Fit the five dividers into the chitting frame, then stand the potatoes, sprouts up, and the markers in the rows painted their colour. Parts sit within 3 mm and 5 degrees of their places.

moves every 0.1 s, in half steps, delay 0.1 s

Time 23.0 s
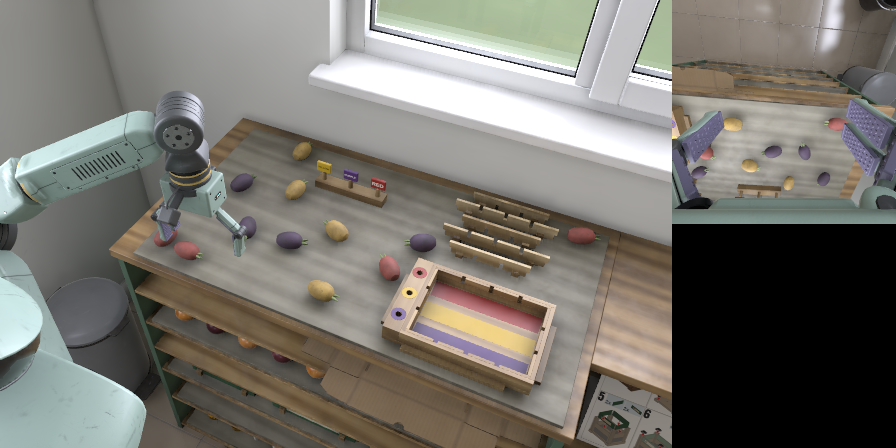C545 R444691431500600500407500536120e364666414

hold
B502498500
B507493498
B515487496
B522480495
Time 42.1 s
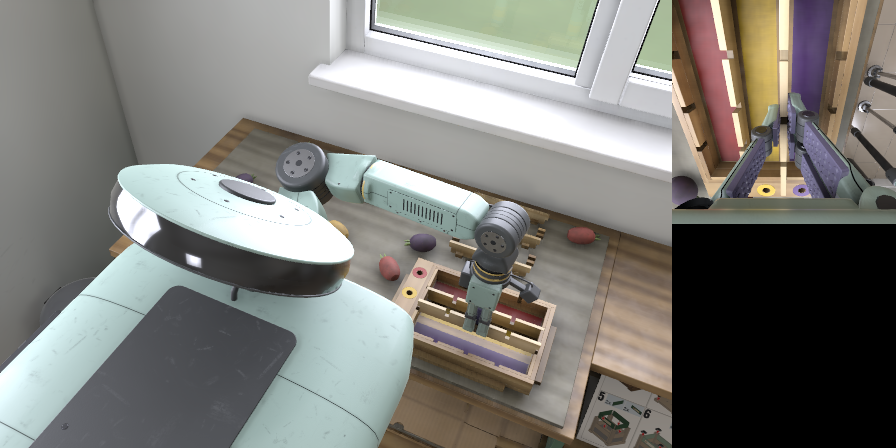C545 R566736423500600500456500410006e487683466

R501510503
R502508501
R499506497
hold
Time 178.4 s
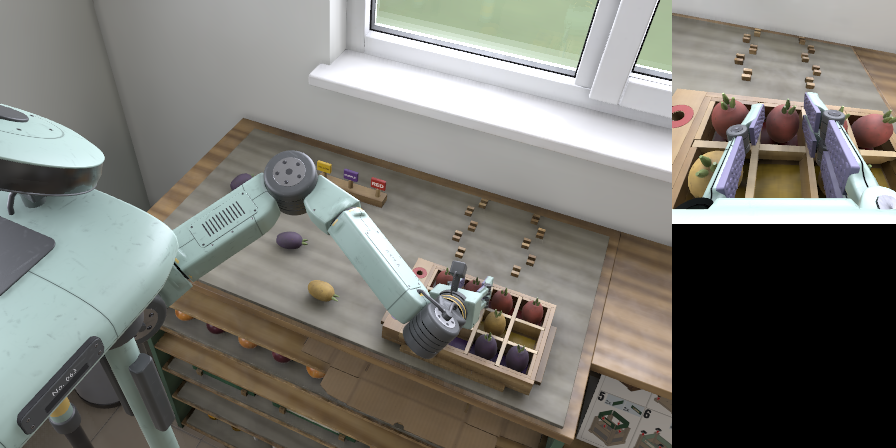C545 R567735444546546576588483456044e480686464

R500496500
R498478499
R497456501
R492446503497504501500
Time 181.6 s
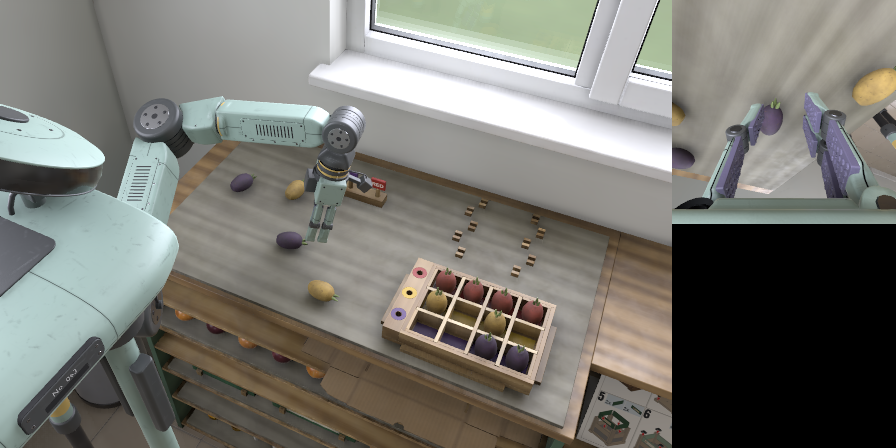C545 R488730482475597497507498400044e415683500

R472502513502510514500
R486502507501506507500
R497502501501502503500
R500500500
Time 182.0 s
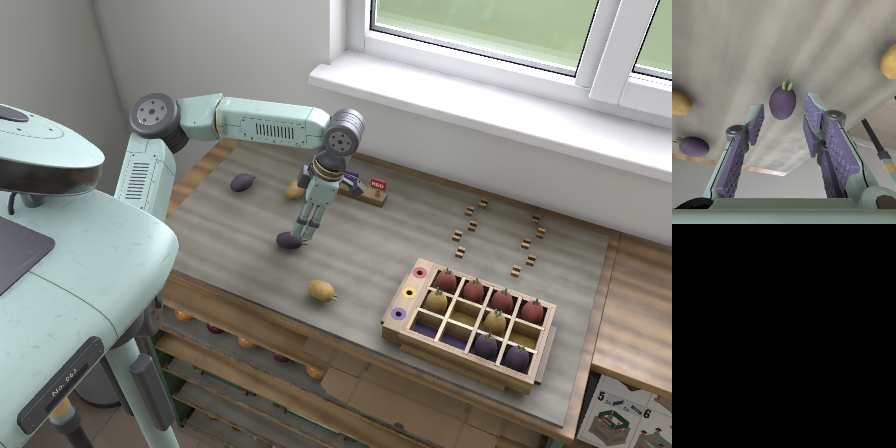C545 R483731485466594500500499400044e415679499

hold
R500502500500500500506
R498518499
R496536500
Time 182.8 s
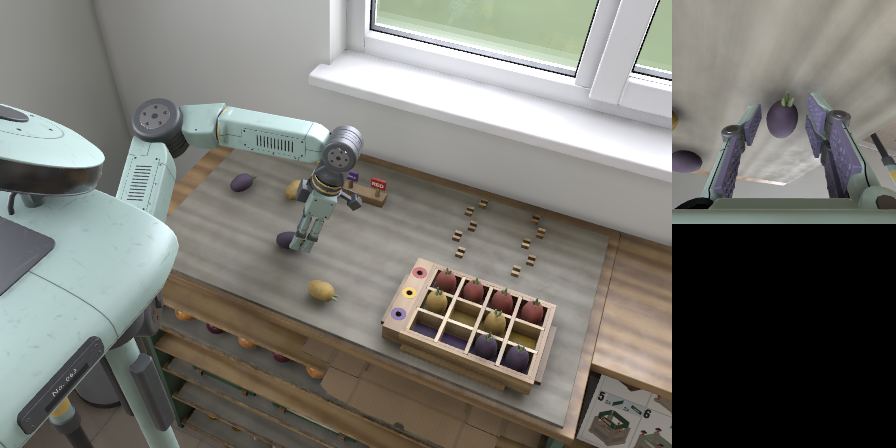C545 R482741485465594500500500400050e414683500

R497510501
R500504500
hold
hold
R500500500500500500476
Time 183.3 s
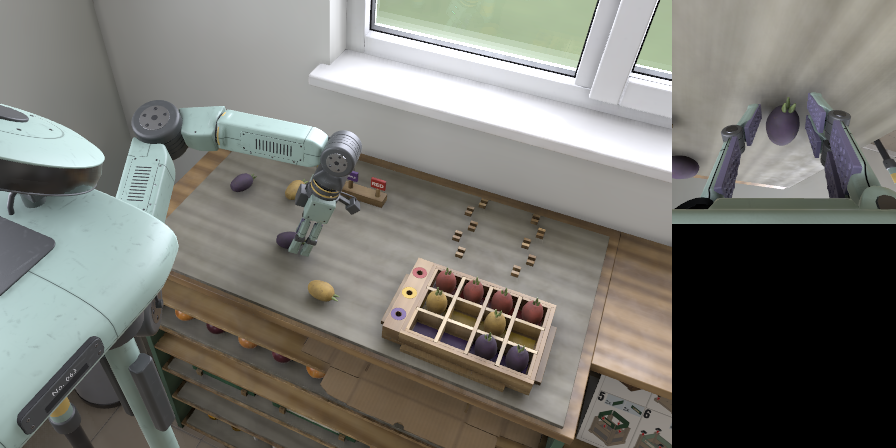C545 R481743485466594500500500400050e413684501

hold
hold
hold
hold
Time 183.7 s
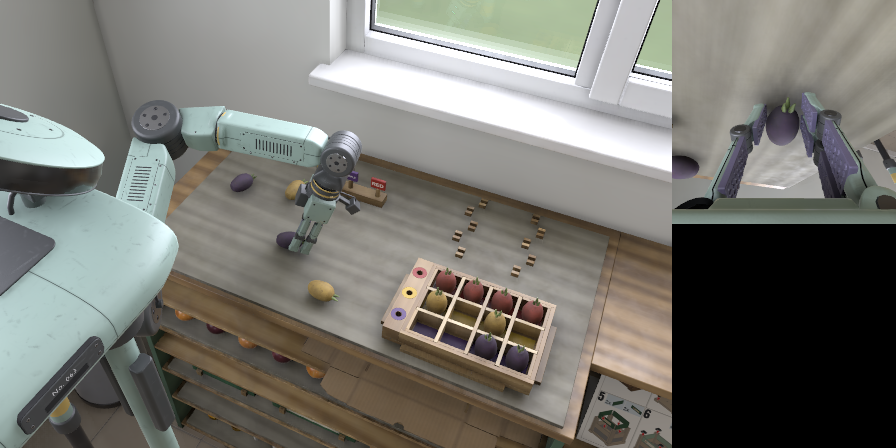C545 R481743485466594500500500400038e413684501

hold
hold
hold
R500496500
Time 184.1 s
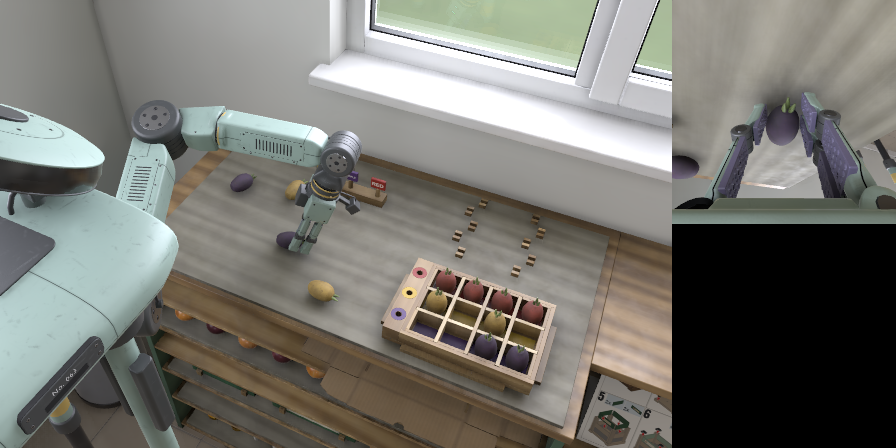C545 R481743485466594500500500400037e413684501

R501478498
R504458495499500497500
R511450490499498493500
R518452484499498488500
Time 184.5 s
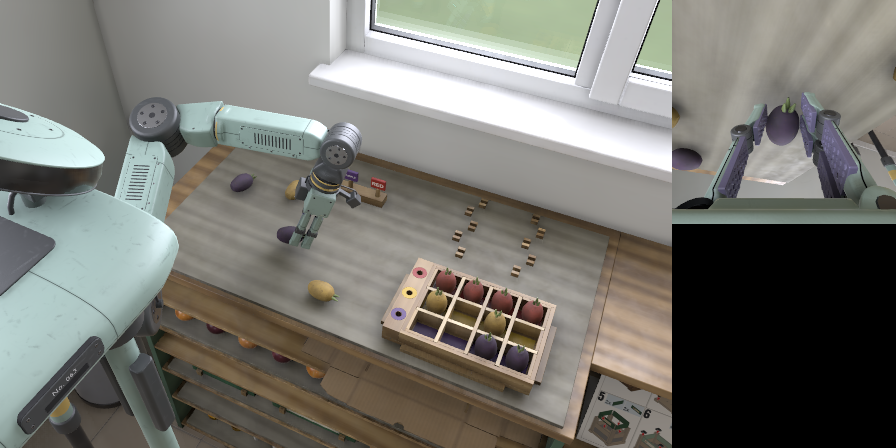C545 R482737484467595500500500400037e413682500

R530462474499496482500
R537472467499494478500
R546480457498494471500
R553488452496492465500
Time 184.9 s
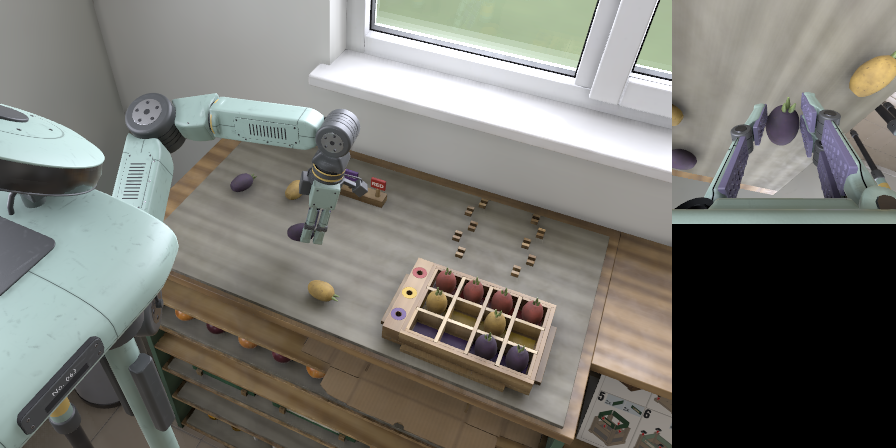C545 R489729478482598498503499400037e413679499

R556492449496492465500
R557492447497492463500
R556492449499490464500
R558490450500490462500
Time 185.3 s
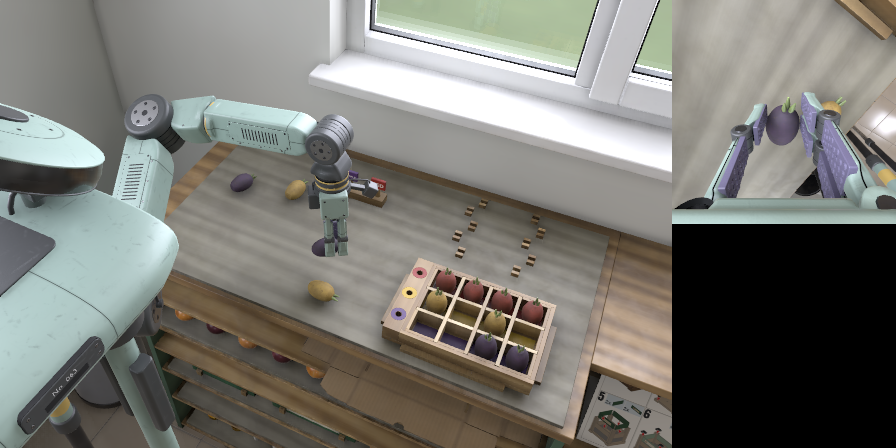C545 R501727467508600496509496400037e412680499

R558492450500490462500
R556492449500490462500
R557492447500490462500
R556490449501490463500e520506500
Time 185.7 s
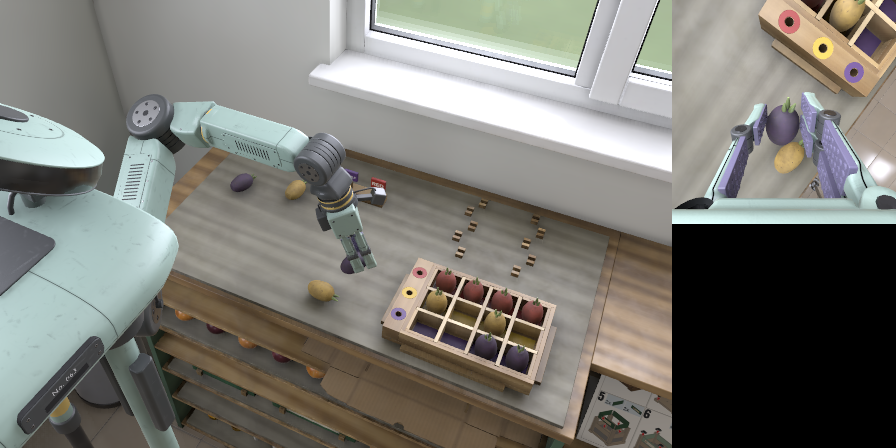C545 R514725455535594499515493401037e413680499

R558490450503490464500e534526507
R558490450503490464500e541526506
R558490450502490461500e542506495
R556490449504488462500e544492490
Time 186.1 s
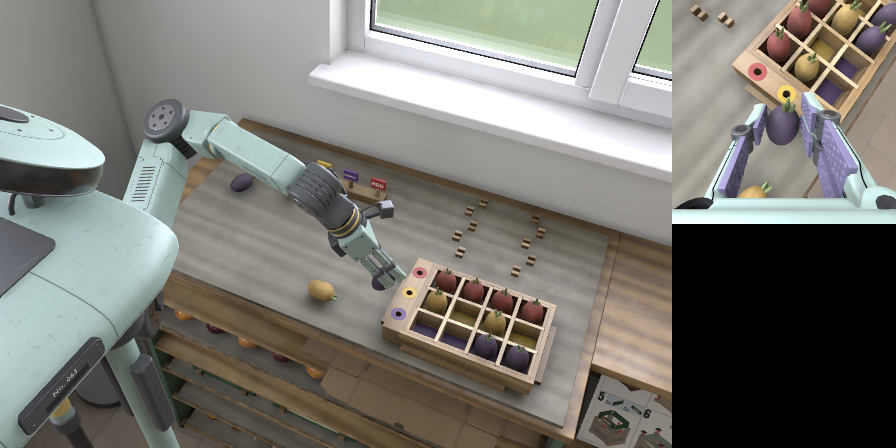C545 R526723444558581504520490403037e420683500

R555490448504488462500e559500487
R555490448505490465500e575526490
R556490451505488465500e582524485
R556492451505486465500e585510473
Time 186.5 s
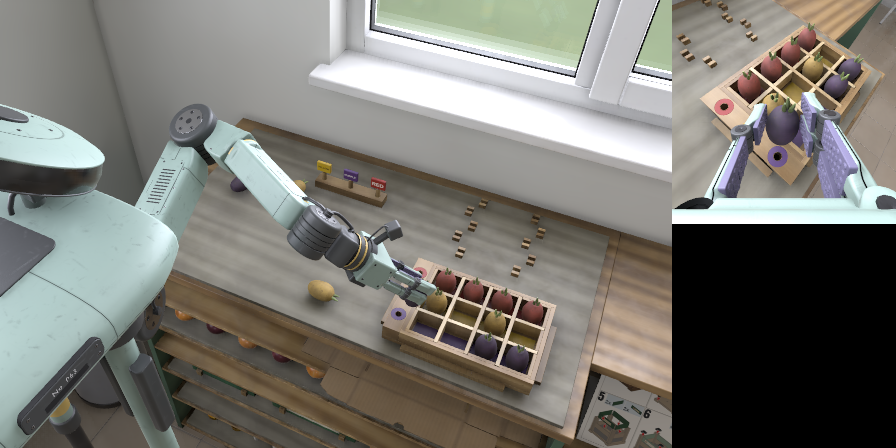C545 R538721433577563512526487404037e433684497

R553490452508488464500
R550494455509488467500
R542510462506490472500
R531528470505492480500
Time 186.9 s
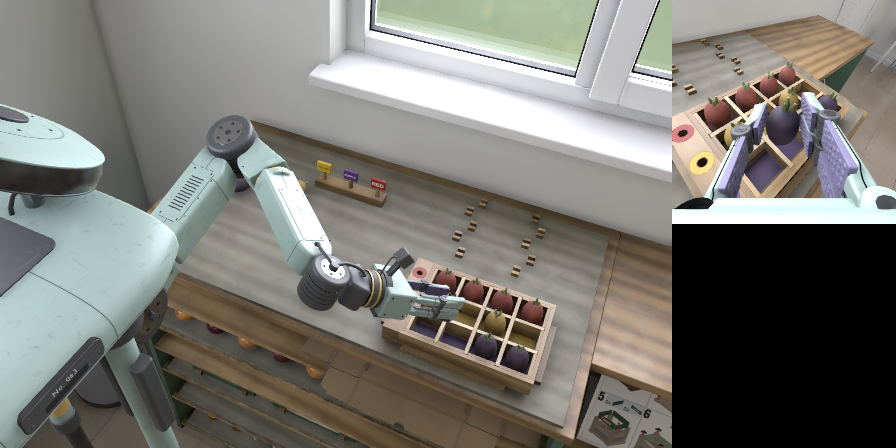C545 R550719423588541522531484406036e452685490

R517532486503496488500
R507528494
R501516498
R498506499
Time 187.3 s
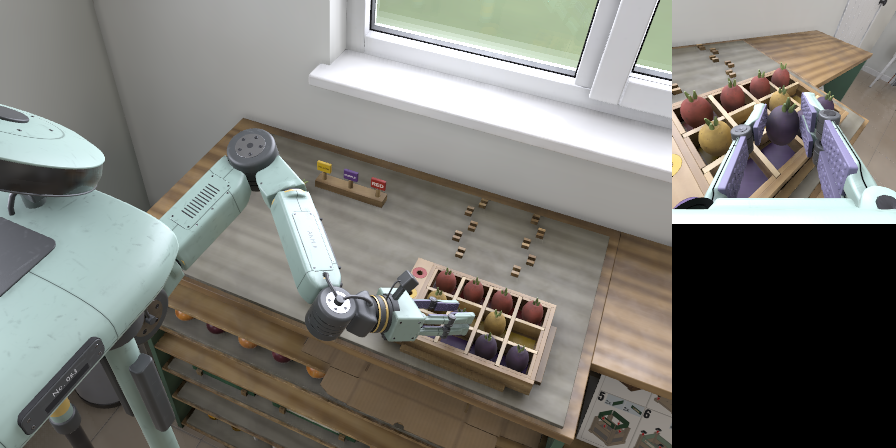C545 R553725420591534525532484407036e461690486

hold
hold
R497514501501502498500
R497528501500504496500e497514505
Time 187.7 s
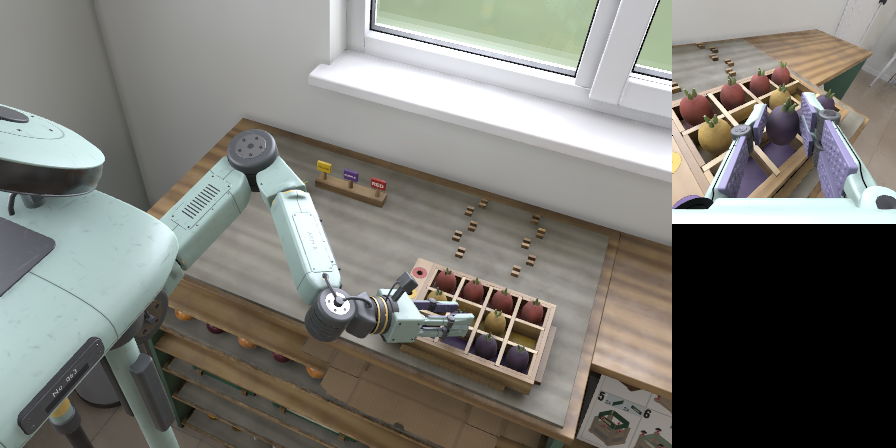C545 R553726420591534525532484407036e461690486

R497538501500504496500e500516504
R500536500
R500526500
R500516500
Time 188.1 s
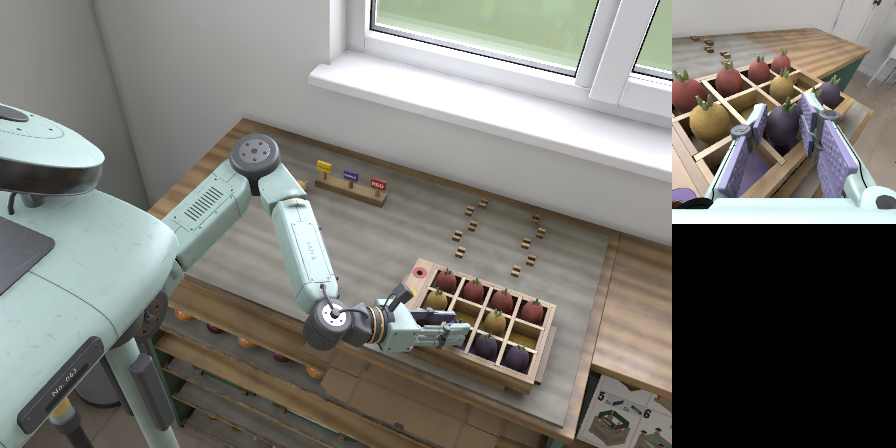C545 R553734420592532523530483406036e461694487

hold
hold
R500500500500500500510
R500500500500500500507
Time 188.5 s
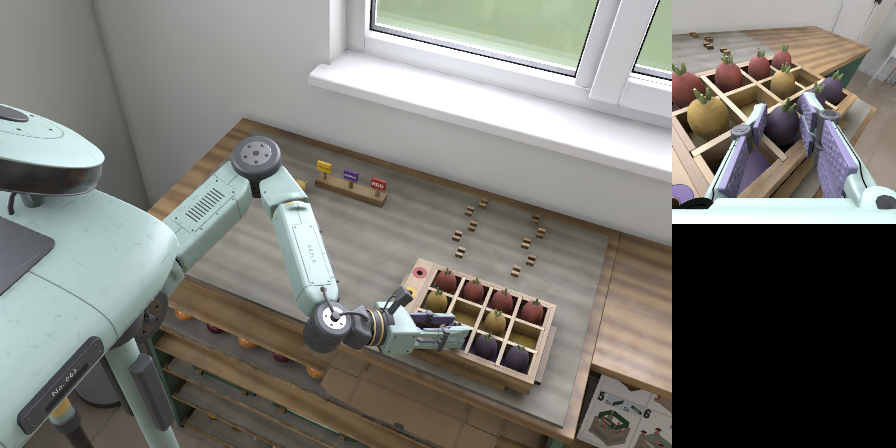C545 R553735420592532523530483406036e462695487

hold
hold
R500496500
R500476500
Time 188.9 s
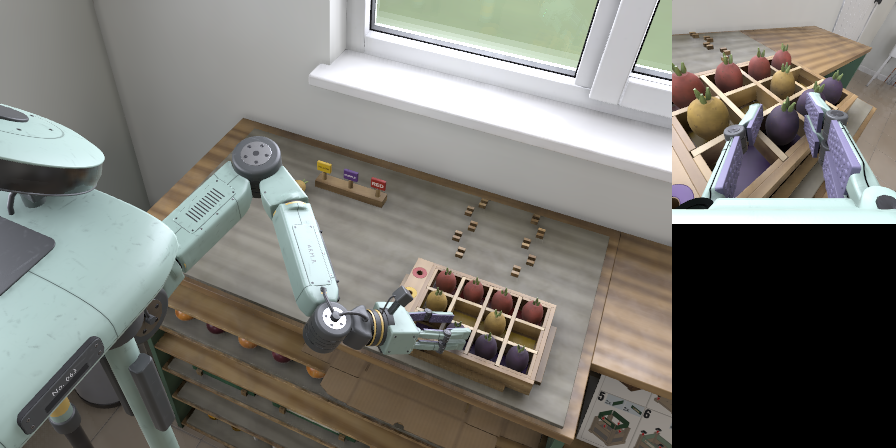C545 R553735420592532523530483406044e462695487

R499456502
R493446506499500502500e479464503
R486444516499500506500
R472456531499498513500
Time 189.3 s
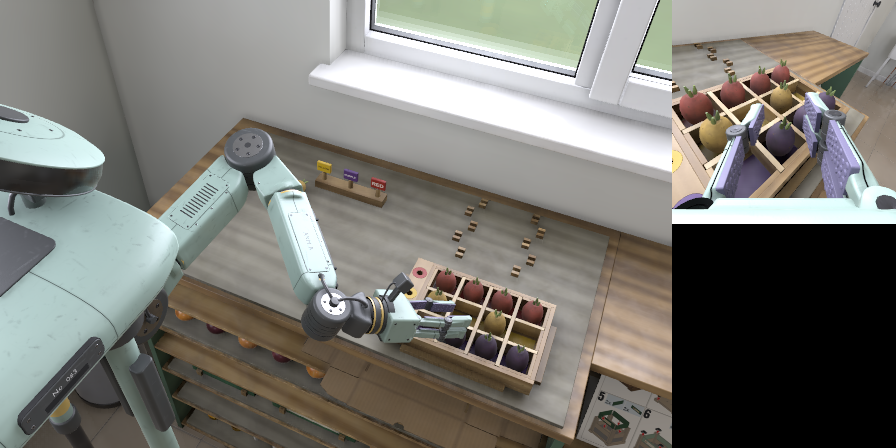C545 R552725421592533523530483406044e459691487

R457474551496496518500
R445494567494494523500
R435504578492494527500e401486538
R430508585490492531500
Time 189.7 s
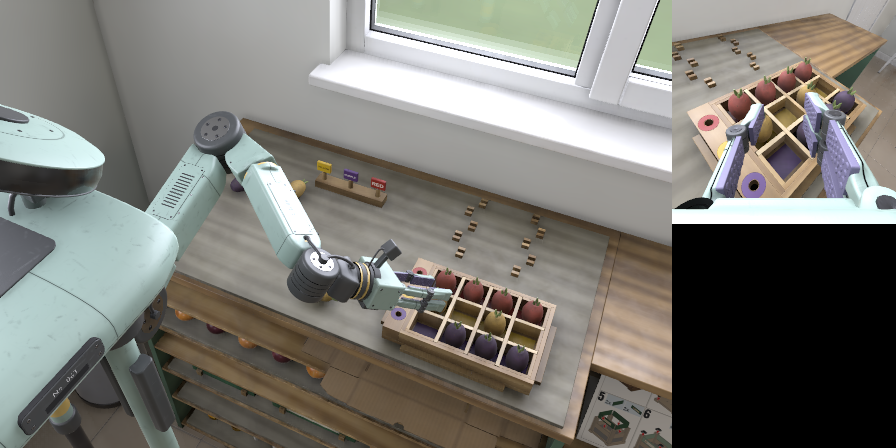C545 R541721433585547524535485408044e445685493

R428510584490492531500
R429510582490492531500
R428510584490492531500
R428510584488492530500
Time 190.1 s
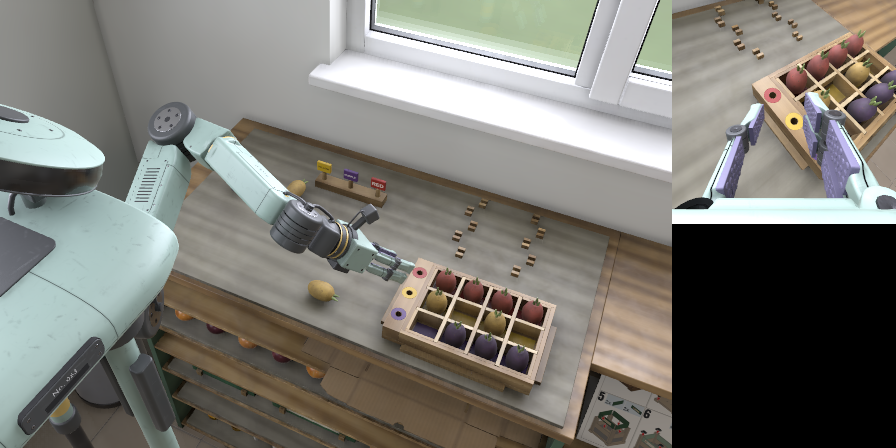C545 R526723451570567525543487411044e422685500

R430510585488492530500
R430510585488490532500
R428510584486490531500
R429508582487490529500
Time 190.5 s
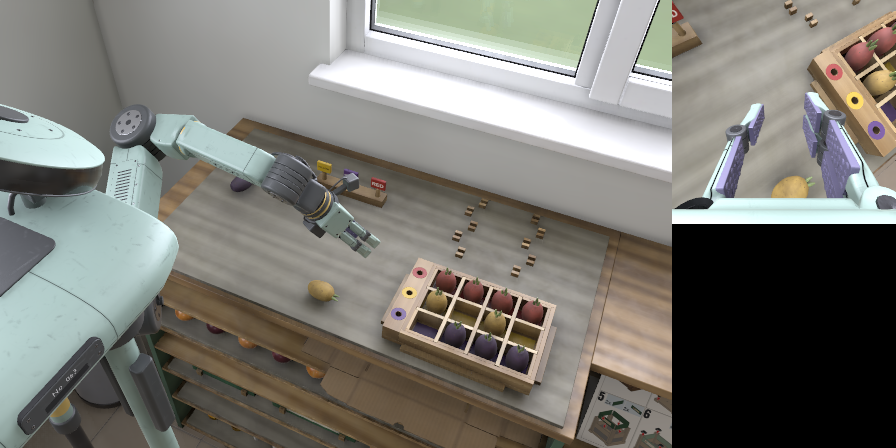C545 R510725469552583521551490415044e403687502

R428510584487490529500
R428510586484490530500
R428510584485490528500
R428510584485490528500
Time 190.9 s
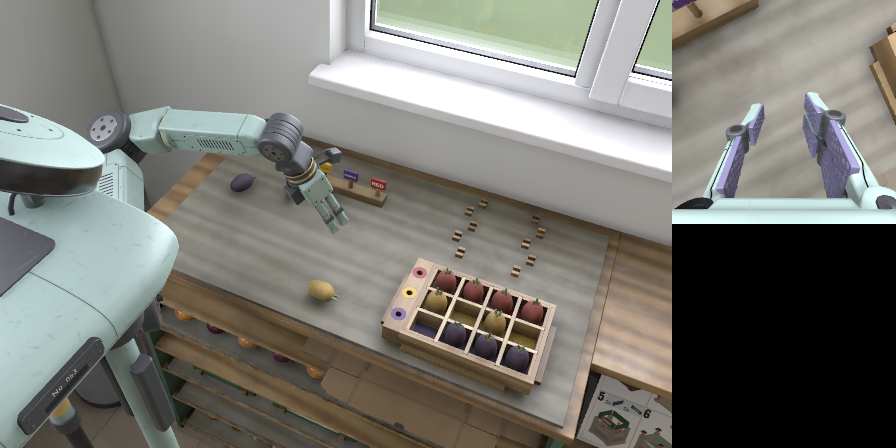C545 R494726487532594514559492419044e390689500

R428510584484490530500
R428508584482490529500e486504498
R427508583483488527500e492504498
R429510582483488527500e493482492
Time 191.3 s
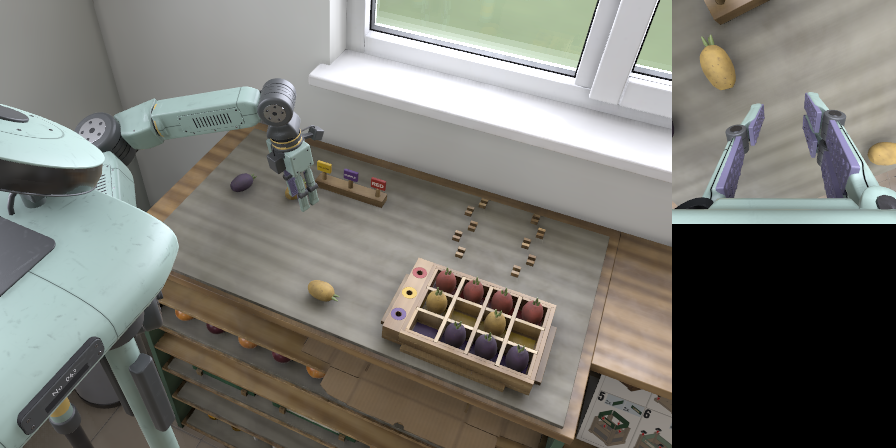C545 R479728505512599502566494425044e384690499

R429510582483490527500e501464489
R426506585481490527500
R428506581482488525500e518480499
R431508578482488525500e527476499
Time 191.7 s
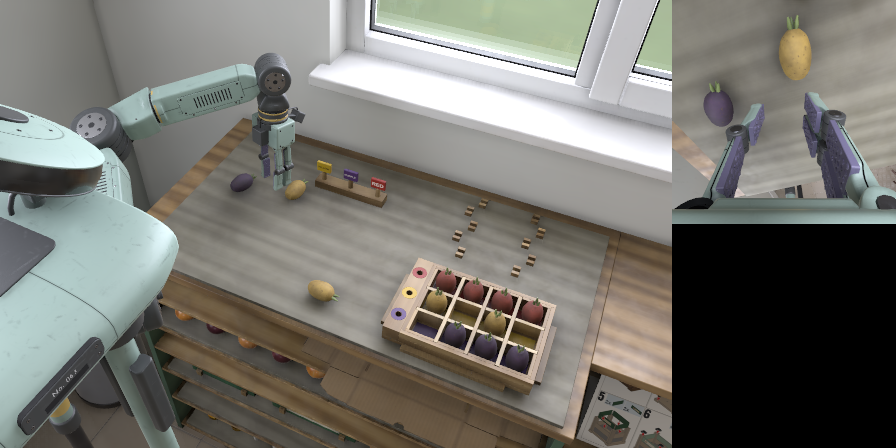C545 R463729523493599488572496431044e384686498

R434508577482490525500e536484503
R448506560485492519500e535490505
R466504540492494514500e528486502
R482502520e516488499
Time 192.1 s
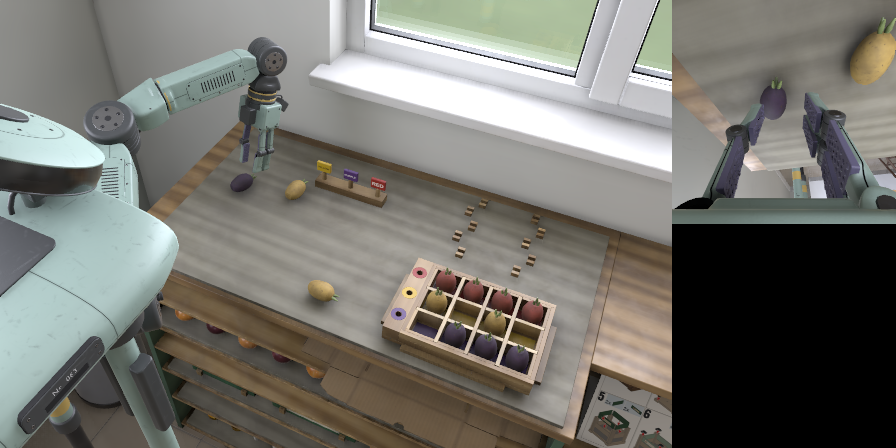C545 R450730538480594474577499437044e390683498

R495502506501500503500e505494498
hold
hold
R500520500500500500506
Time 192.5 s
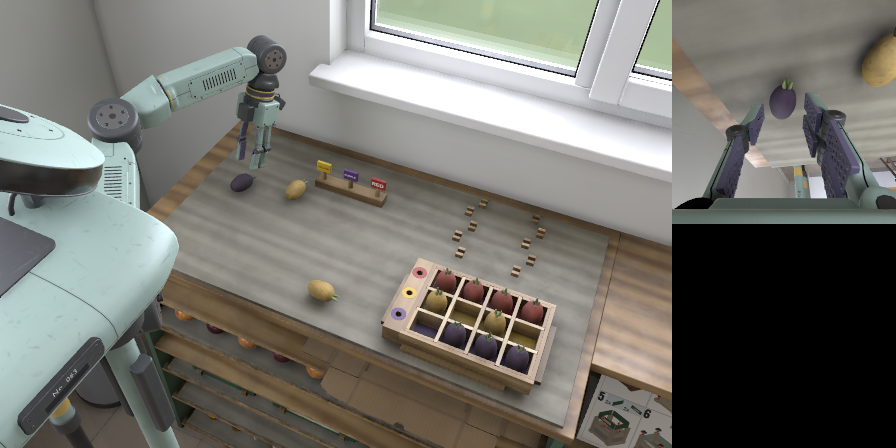C545 R449731539479594473578500437044e392681498

R498538499
R497546497
R496544494500502500500
R497534497
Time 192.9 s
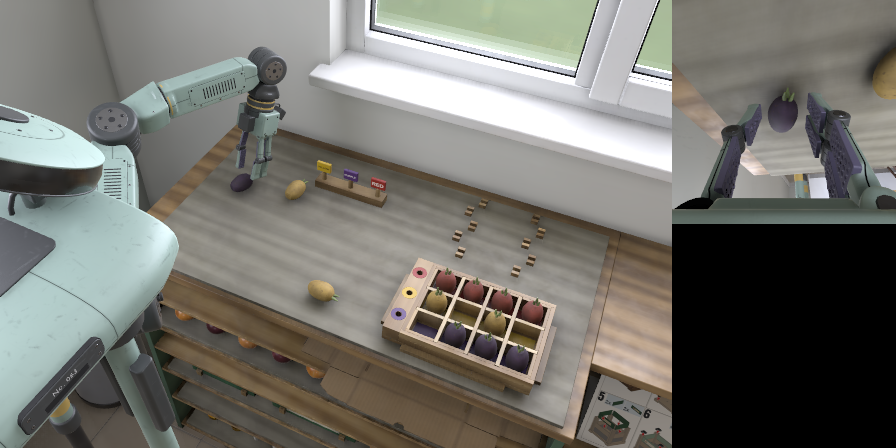C545 R448738539479594473577500437050e391684499

R496522498
R498512499
hold
hold
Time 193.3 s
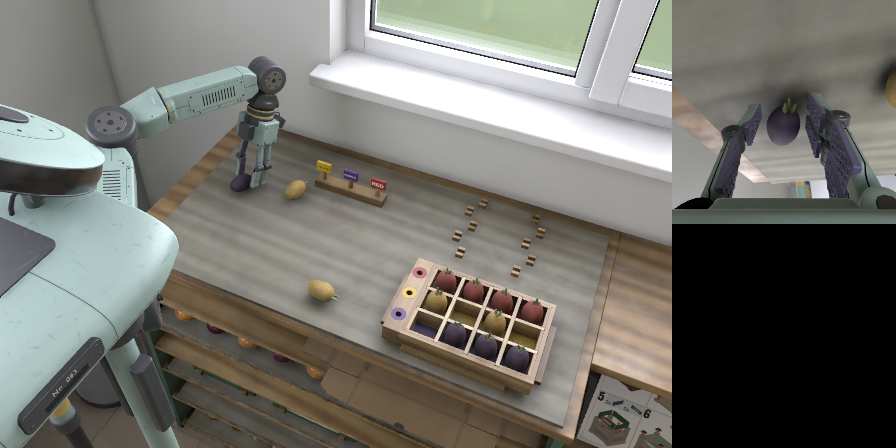C545 R448743538478594473577500436050e389686499

hold
R500500500500500500476
hold
hold
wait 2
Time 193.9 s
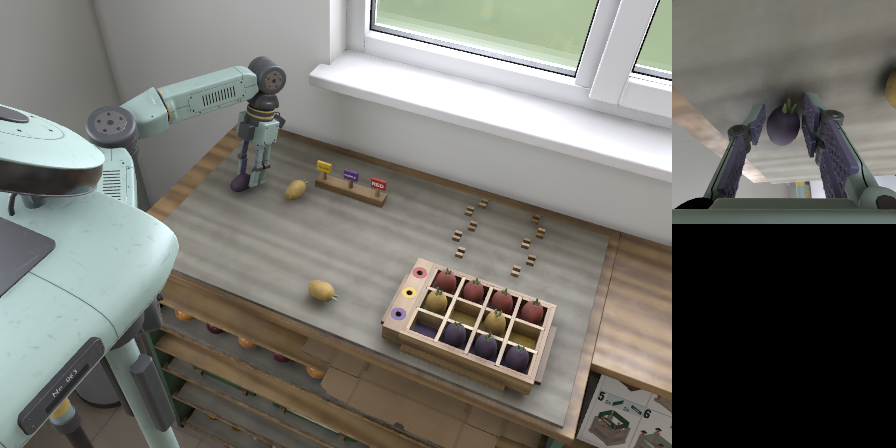C545 R448743538478594473577500436037e389687499

hold
hold
hold
R500486500
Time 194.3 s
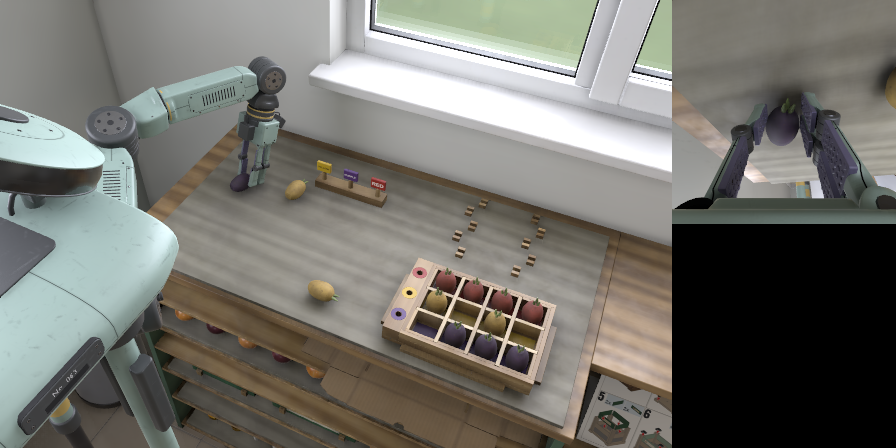C545 R448743538478594473577500436036e389687499

R500464500
R508448493503500497500
R518446480507502494500
R531452461511504490500
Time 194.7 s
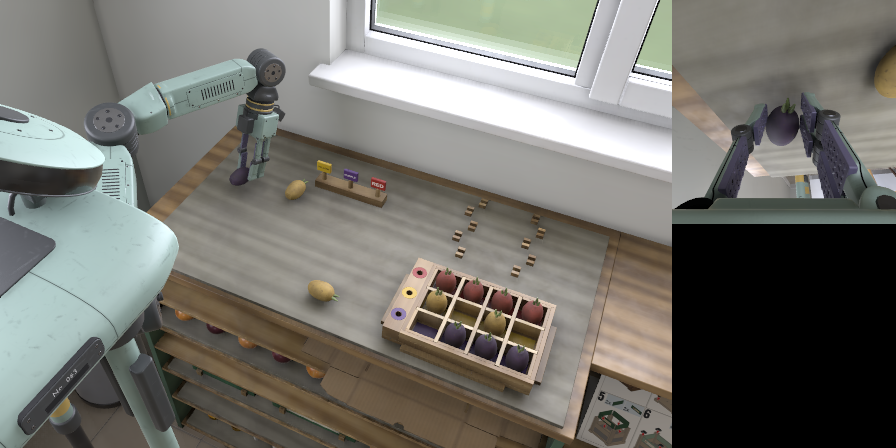C545 R448736538479594474577500436036e389683498

R546470442514504484500
R560482426519504478500
R569488417521506474500
R573490413521506472500e471512496
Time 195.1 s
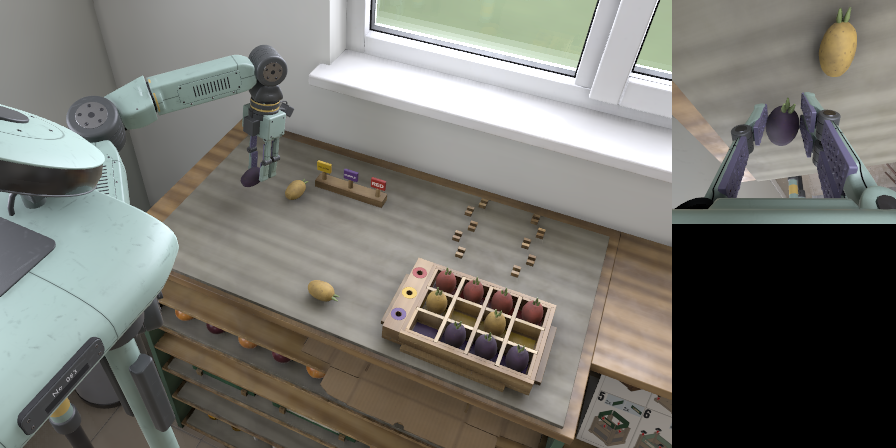C545 R458729526489598486575499434036e384677494

R572492414521504472500e479524503
R572492414521504472500e490528508
R573490413521506472500e501526512
R573492413520506472500e509512509
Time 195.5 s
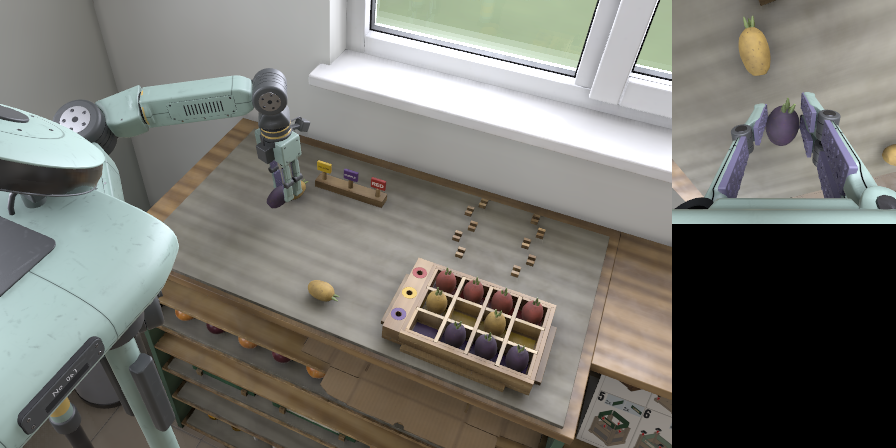C545 R474727507509600504572496431036e379680494

R573492413520504472500e516492503
R571490414520504472500e526490505
R574490411520504470500e547510517
R572492414520504472500e557508520
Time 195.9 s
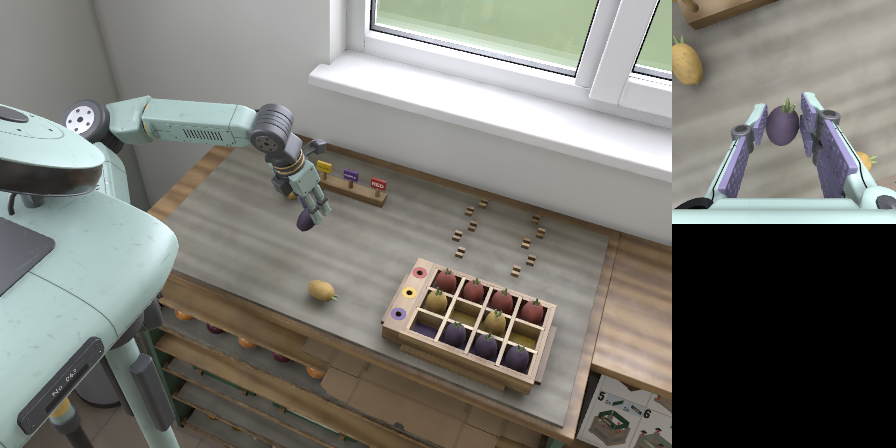C545 R490725487530593519568493427036e384679495

R573492413520504472500e573504518
R574488411520504470500e587502516
R573488413520504470500e603508514
R571490414518504471500e615504504
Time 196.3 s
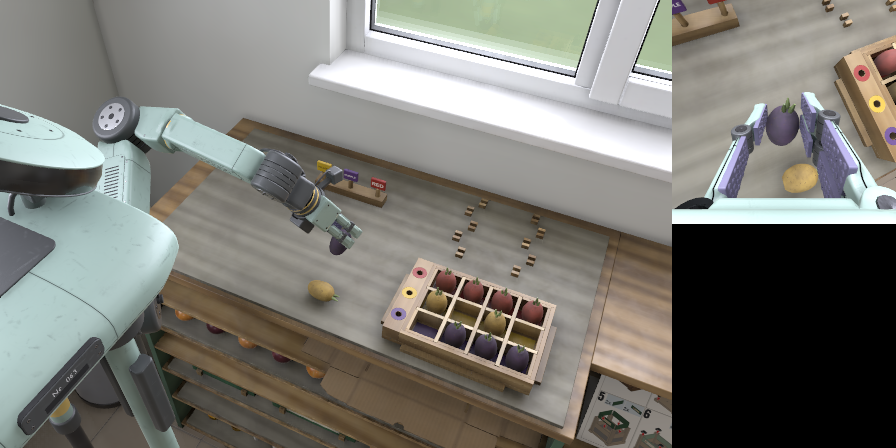C545 R505723468550581532564490424036e400681499

R571490412518504471500e628506495
R571490414519502469500e634502482
R571490412519502469500e634486462
R571488414518502471500e634492452
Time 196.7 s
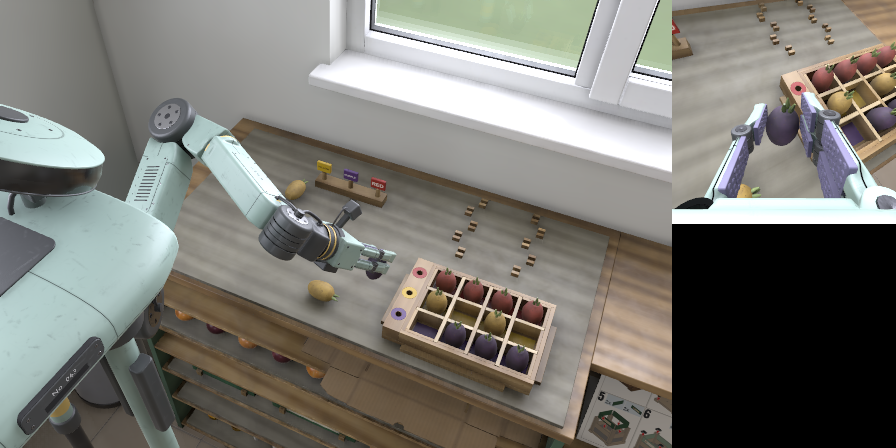C545 R521721449567563541560487421036e428681498

R571488414518502471500e634508443
R562500423515500472500e618508440
R548518438512500479500
R531528461508502486500
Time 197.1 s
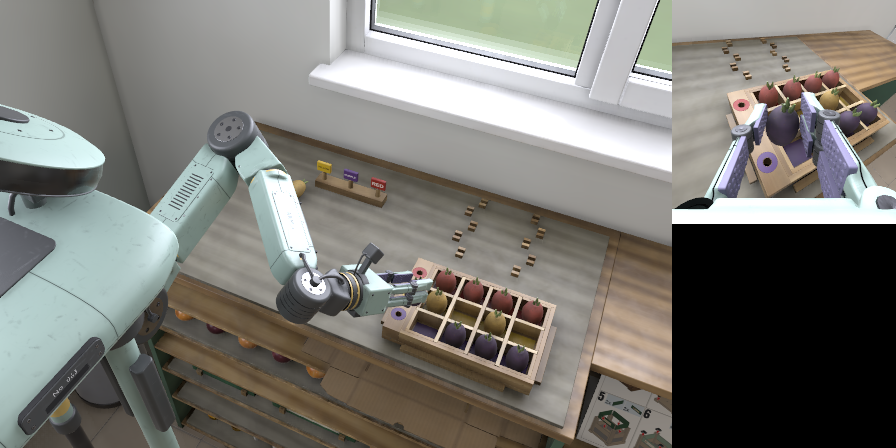C545 R536719431578541547557484419036e456681485

R515534483e528500478
R503528497e508492488
R499512502500500500500
hold
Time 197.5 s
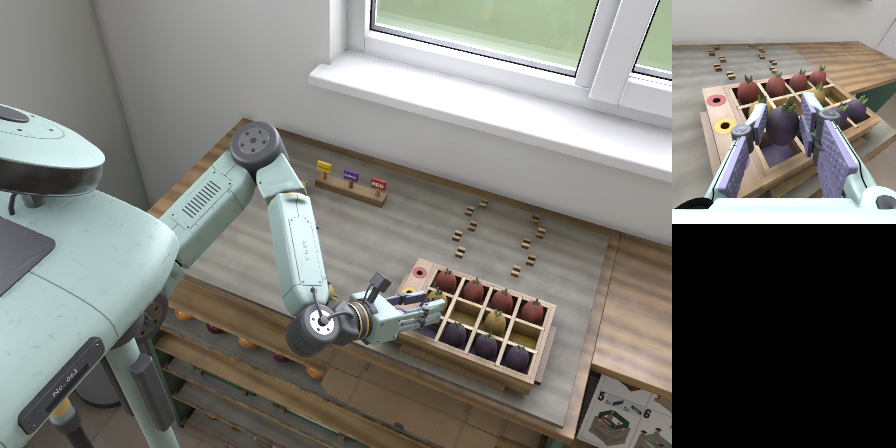C545 R540725425581534548555484418036e464681479

hold
R500500500
R500502500
R498514499501502498500
R497528501503506495500
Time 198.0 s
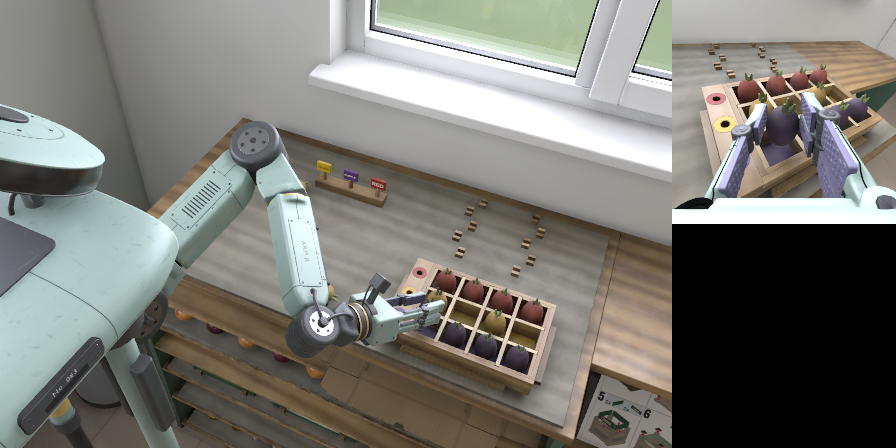C545 R540726425581534548555484418036e464681479

R497536501
R498536499
R499528497
R500516500
